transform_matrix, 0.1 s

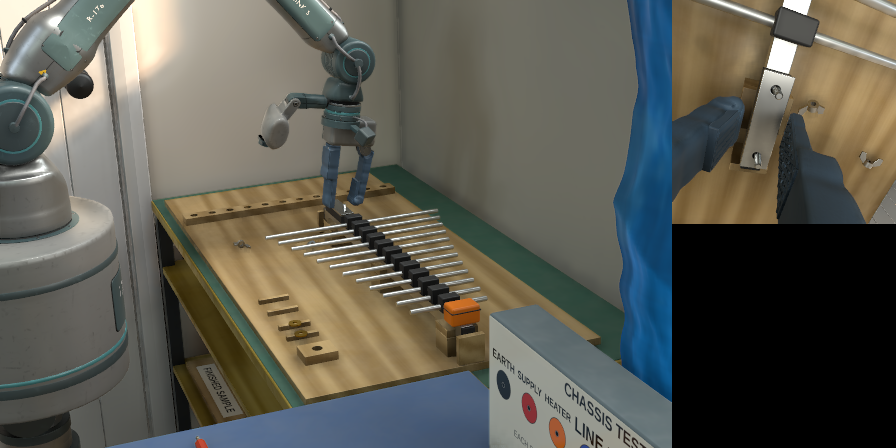R 552 89 94, -16 -3 -99, -98 -12 16, 32. Base. Camera 177 -1748 707, 19 92 -33, 97 -22 -5
matrix: 0.122 -0.979 -0.163 0.552 -0.993 -0.119 -0.026 0.089 0.006 0.165 -0.986 0.094; gripper: 0.032
base: 0.000 0.000 0.000

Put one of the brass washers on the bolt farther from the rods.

matrix: 0.122 -0.979 -0.165 0.550 -0.993 -0.119 -0.026 0.088 0.006 0.167 -0.986 0.099
